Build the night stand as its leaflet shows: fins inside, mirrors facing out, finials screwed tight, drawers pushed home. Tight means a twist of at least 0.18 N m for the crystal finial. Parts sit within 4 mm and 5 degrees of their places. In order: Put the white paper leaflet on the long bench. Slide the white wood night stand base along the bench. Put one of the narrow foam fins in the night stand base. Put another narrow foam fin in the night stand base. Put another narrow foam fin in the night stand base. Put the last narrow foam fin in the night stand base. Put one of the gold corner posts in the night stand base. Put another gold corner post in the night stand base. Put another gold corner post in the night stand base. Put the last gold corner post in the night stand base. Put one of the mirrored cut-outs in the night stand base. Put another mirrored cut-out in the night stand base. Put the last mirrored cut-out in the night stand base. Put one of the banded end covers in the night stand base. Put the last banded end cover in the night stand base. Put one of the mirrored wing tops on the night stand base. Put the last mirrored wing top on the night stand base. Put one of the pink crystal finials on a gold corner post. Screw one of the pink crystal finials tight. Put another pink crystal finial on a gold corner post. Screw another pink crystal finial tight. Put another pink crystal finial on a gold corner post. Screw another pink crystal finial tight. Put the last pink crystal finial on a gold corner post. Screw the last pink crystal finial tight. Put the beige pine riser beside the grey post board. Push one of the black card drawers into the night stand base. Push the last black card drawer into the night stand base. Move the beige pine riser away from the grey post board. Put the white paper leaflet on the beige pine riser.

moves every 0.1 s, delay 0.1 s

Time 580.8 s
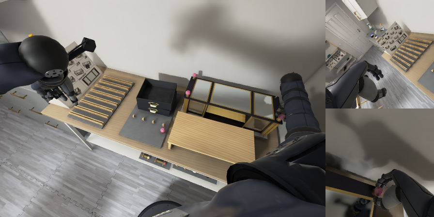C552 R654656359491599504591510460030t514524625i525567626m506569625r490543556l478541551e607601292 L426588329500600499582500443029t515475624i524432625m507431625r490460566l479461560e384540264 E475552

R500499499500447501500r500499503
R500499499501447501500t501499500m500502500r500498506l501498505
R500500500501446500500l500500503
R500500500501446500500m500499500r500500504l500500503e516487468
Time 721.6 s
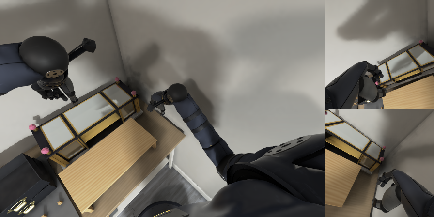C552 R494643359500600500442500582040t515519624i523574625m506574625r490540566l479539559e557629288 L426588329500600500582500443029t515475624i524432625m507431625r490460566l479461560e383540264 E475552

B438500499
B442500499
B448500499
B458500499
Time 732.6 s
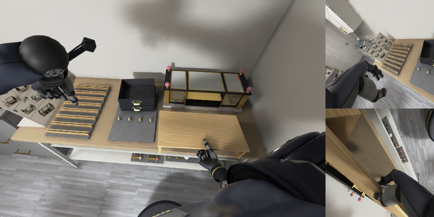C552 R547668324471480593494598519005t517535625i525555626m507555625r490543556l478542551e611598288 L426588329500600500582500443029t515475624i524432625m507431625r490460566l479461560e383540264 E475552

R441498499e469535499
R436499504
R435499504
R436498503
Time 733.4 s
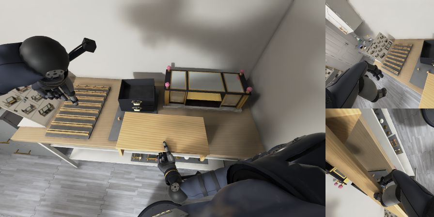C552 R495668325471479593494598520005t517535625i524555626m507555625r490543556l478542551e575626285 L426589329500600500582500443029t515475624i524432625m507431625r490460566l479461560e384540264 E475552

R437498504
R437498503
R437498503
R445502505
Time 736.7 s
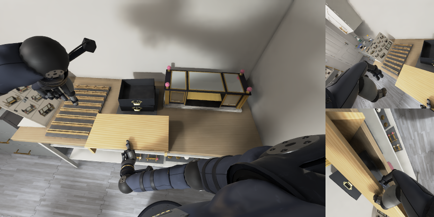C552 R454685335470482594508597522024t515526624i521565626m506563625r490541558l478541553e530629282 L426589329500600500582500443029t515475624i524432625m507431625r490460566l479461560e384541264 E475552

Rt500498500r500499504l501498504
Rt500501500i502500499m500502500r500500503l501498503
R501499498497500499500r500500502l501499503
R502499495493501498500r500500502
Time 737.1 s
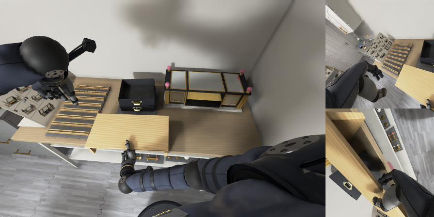C552 R454685334470483594508598520030t515524624i523569625m506569625r490540562l479539557e530629282 L426589329500600500582500443029t515475624i524432625m507431625r490460566l479461560e384540264 E475552

R504499489491501497500r500500502l500500502
R506499482491501497500r500500502
R507499475493501498500r500500502
R508499471
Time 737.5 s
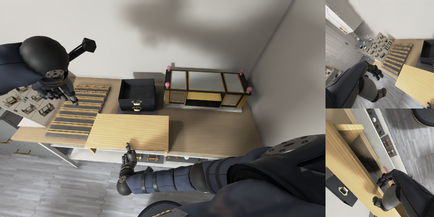C552 R456685329471495596512599508030t515524624i524569625m506569625r490540565l479539559e534630281 L426589329500600500582500443029t515475624i524432625m507431625r490460566l479461560e384540264 E475552

R509501471499501500500
R507501476
R504500485
R502500494
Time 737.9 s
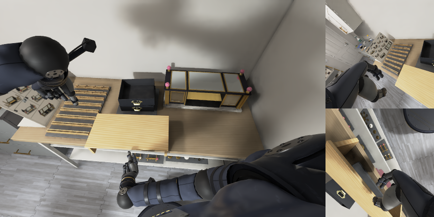C552 R459685317472498596512599506030t515524624i524569625m506569625r490540566l479539559e538632275 L426589329500600500582500443029t515475624i524432625m507431625r490460566l479461560e384540264 E475552

hold
hold
R500500500
R500495499
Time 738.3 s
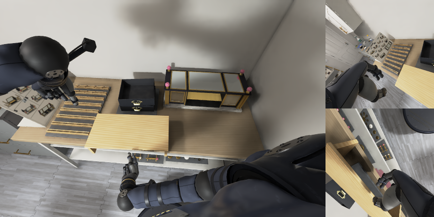C552 R459686317472497596512599506030t515524624i524569625m506569625r490540566l479539559e538632275 L426589329500600500582500443029t515475624i524432625m507431625r490460566l479461560e384540264 E475552

R500488499e504500505
R500477500
R500465501
R500454501
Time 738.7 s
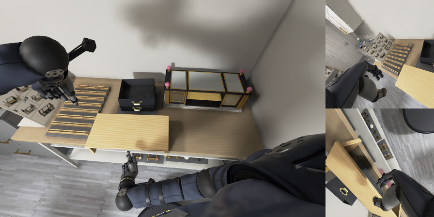C552 R459676317472498596512599506030t515524624i524569625m506569625r490540566l479539559e541632277 L426589329500600500582500443029t515475624i524432625m507431625r490460566l479461560e384540264 E475552

R500447500
R500443500
R500442500
R500444500
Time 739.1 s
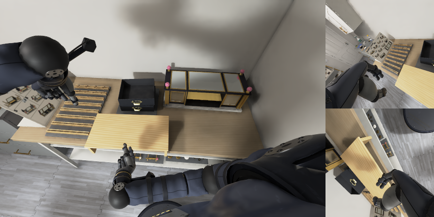C552 R459652317471498596512599506030t515524624i524569625m506569625r490540566l479539559e543632280 L426589329500600500582500443029t515475624i524432625m507431625r490460566l479461560e384540264 E475552

R500450500
R499459500
R499471500
R500483500
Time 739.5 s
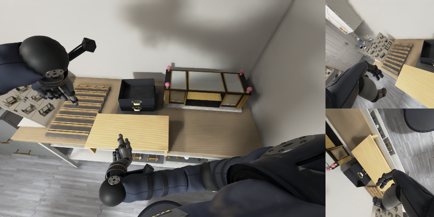C552 R459635317471498596512599506030t515524624i524569625m506569625r490540566l479539559e540631282 L426589329500600500582500443029t515475624i524432625m507431625r490460566l479461560e384540264 E475552

R500493500
hold
R500500500
hold
B500500498
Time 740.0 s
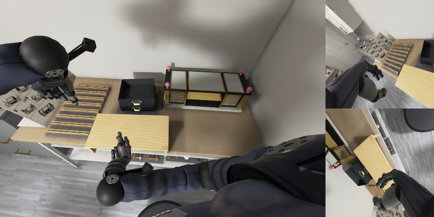C552 R459633317472497596512599506030t515524624i524569625m506569625r490540566l479539559e539631282 L426589329500600500582500443029t515475624i524432625m507431625r490460566l479461560e384540264 E475552

B500500492
B500500482
B500500471
R502500501 L502500501 B500500462
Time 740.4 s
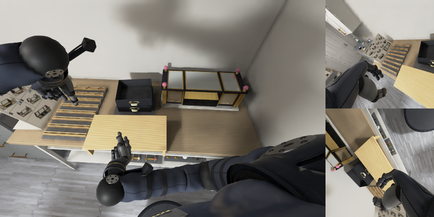C552 R459633317472497596512599506030t515524624i524569625m506569625r490540566l479539559e540631282 L426589329500600500582500443029t515475624i524432625m507431625r490460566l479461560e384540264 E475552

B500500454
L502500501 B500500446
B500500439
B500500433
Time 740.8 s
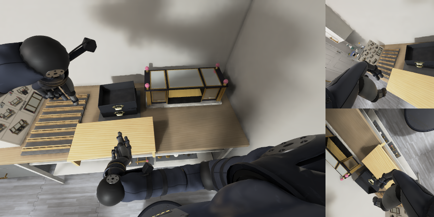C552 R460633317472497596512599506030t515524624i524569625m506569625r490540566l479539559e540631282 L426589329500600500582500443029t515475624i524432625m507431625r490460566l479461560e384540264 E475552

R501500500 B500500428
B500500424
L501499501 B500500421
B500500418
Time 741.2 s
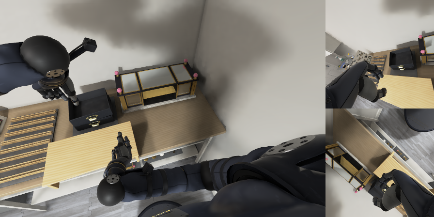C552 R460633317472497596512599506030t515524624i524569625m506569625r490540566l479539559e540631282 L426589329500600499582500443029t515475624i524432625m507431625r490460566l479461560e384540264 E475552

B500500417
L501500499 B500500418
B500500420
B500500422
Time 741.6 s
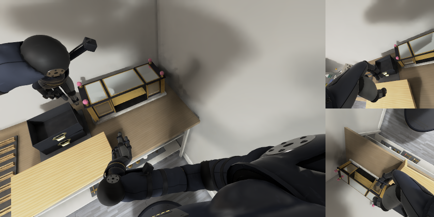C552 R460633317472497596512599506030t515524624i524569625m506569625r490540566l479539559e540631282 L426589329500600499582500443029t515475624i524432625m507431625r490460566l479461560e384540264 E475552

B500500426
B500500431
B500500438
B500500444
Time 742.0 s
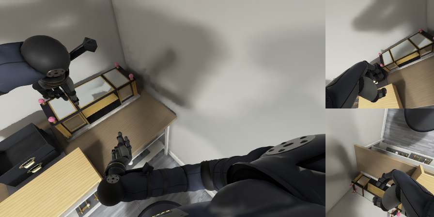C552 R460633317472497596512599506030t515524624i524569625m506569625r490540566l479539559e540631282 L426589329500600499582500443029t515475624i524432625m507431625r490460566l479461560e384540264 E475552

B500500452
L499500499 B500500460
B500500469
R499500499 L499500499 B500500478
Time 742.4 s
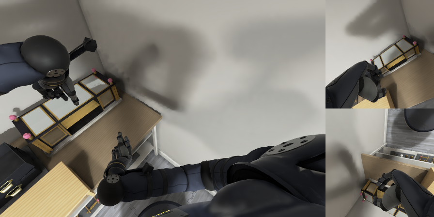C552 R460633317472497596512599506030t515524624i524569625m506569625r490540566l479539559e540631282 L426589329500600499582500443029t515475624i524432625m507431625r490460566l479461560e384540264 E475552

B500500488
R498499499 L498499498
hold
L499500499
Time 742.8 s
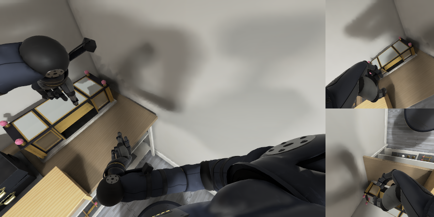C552 R459633317472497596512599506030t515524624i524569625m506569625r490540566l479539559e539631282 L426588329500600500582500443029t515475624i524432625m507431625r490460566l479461560e384540264 E475552

hold
L501500501
hold
hold
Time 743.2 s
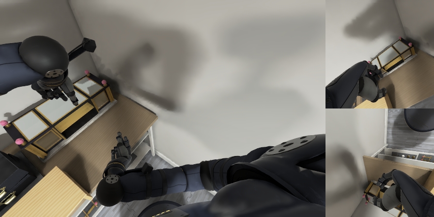C552 R459633317472497596512599506030t515524624i524569625m506569625r490540566l479539559e539631282 L426589329500600500582500443029t515475624i524432625m507431625r490460566l479461560e384540264 E475552

hold
E501500
E515498
E541496
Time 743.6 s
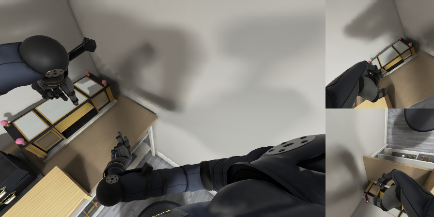C552 R460633317473497596512599506030t515524624i524569625m506569625r490540566l479539559e540631282 L427589330500600500582500442029t515475624i524432625m507431625r490460566l479461560e384541265 E475552

E574493
E606490
E629487
E640486
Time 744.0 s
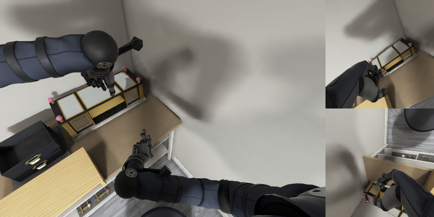C549 R496634325511497599514599501030t515524624i524569625m506569625r490540566l479539559e556632262 L470589350500600500554500416029t515475624i524432625m507431625r490460566l479461560e406541306 E498550

E636487
E619489
E591491
E555494
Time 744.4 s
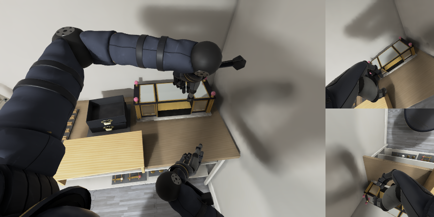C547 R541634316557497582513599494030t515524624i524569625m506569625r490540566l479539559e564632232 L529590350499600500508500400029t515475624i524432625m507431625r490460566l479461560e452542341 E526547

hold
hold
hold
hold
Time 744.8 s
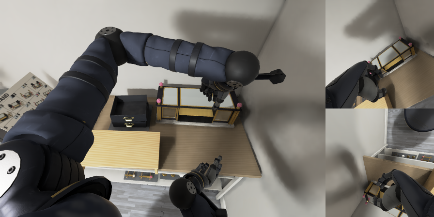C546 R552635309568497574512599493030t515524624i524569625m506569625r490540566l479539559e564633223 L545590344499600500494500400029t515475624i524432625m507431625r490460566l479461560e468542346 E534546

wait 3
R500503500e500503500 L500503500e500503500
R500509500e500509500 L500509500e500509500
R500515500e500516500 L500516500e500516500
R500520500e500520500 L500521500e500520500
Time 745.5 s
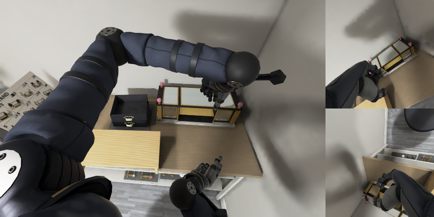C546 R552635309568497574512599493030t515524624i524569625m506569625r490540566l479539559e564633223 L545591344499600500494500400029t515475624i524432625m507431625r490460566l479461560e468543347 E534546

R500525500e500522499 L500525500e500523500
R500527500e500522498 L500526500e500524500
R500524500e500521499 L500523500e500523500
R500521499e500520500 L500520500e500521500
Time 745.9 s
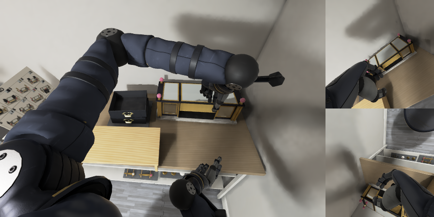C546 R552637309568497574512599493030t515524624i524569625m506569625r490540566l479539559e563633222 L545592344499600500494500400029t515475624i524432625m507431625r490460566l479461560e468543346 E534546

R500520499e500520500 L500520500e500521500
R500519500e500520500 L500520500e500520500
R500519500e500520500 L500520500e500520500
R500520500e500520500 L500520499e500520500
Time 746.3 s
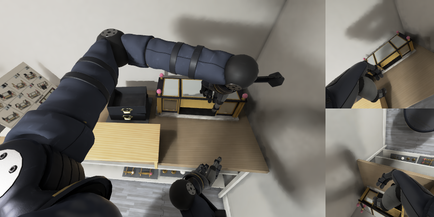C546 R552637309568497574512599493030t515524624i524569625m506569625r490540566l479539559e564633222 L545592344499600500494500400029t515475624i524432625m507431625r490460566l479461560e468544347 E534546

R500520500e500520500 L500520499e500520500
R500520500e500520500 L500519500e500520500
R500518500e500520501 L500518500e500519500
R500519500e500520500 L500520500e500520500
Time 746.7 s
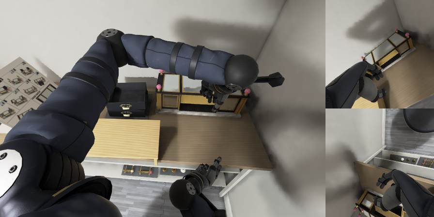C546 R552636309568497574512599493030t515524624i524569625m506569625r490540566l479539559e564633222 L545592344499600500494500400029t515475624i524432625m507431625r490460566l479461560e468543347 E534546

R500519500e500520500 L500520500e500520500
R500519499e500520500 L500519500e500520500
R500516500e500520501 L500515500e500517500
R500511500e500516502 L500510500e500513499
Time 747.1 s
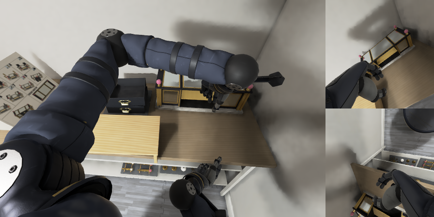C546 R552636309568497574512599493030t515524624i524569625m506569625r490540566l479539559e564633222 L545592344499600500494500400029t515475624i524432625m507431625r490460566l479461560e468543346 E534546

hold
hold
L500500499
hold
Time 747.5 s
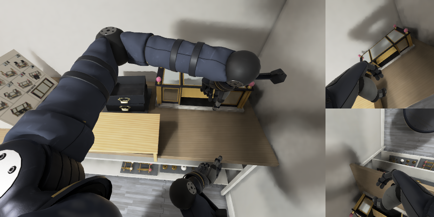C546 R552635309568497574512599493030t515524624i524569625m506569625r490540566l479539559e564633223 L545590344500600500494500400029t515475624i524432625m507431625r490460566l479461560e468543346 E534546

hold
L493500504501500500500i500499500m500499500
L484500509502499500500
L472501516503499500500
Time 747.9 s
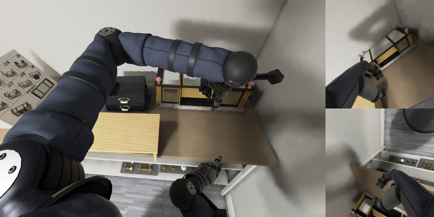C546 R552635309568497574512599493030t515524624i524569625m506569625r490540566l479539559e563633223 L543591345499600501494501400029t515475624i524431625m507431625r490460566l479461560e466543347 E534546

L462502522504499500500
L454502526505499500500e448502500
L450502529505498499500e443503496
L449503530505498499500e443503491
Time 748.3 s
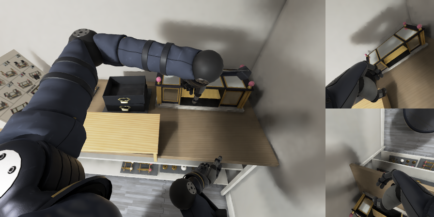C546 R552635309568497574512599493030t515524624i524569625m506569625r490540566l479539559e564633222 L524591357500600508497508400030t515475624i524431625m507430626r490460566l479461560e444544347 E534546

L448505530505499500500
L449505530505499500500
L449505530505498500500
L449506529505498500500
